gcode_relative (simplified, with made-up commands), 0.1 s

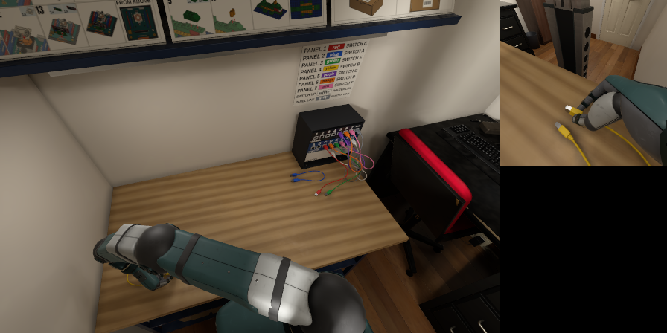R 354 367 837, 28 -51 -81, -96 -18 -22, 1, tips 15 35 124, 17 57 126, 7 44 66. Base. Head -15 49. Camera 16 153 1736, 64 -17 -75, -26 -97 0

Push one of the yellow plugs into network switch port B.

G91 G1 X0.2 Y0.1 Z4.3 A1.0 B-4.9 C-6.0 S0.0
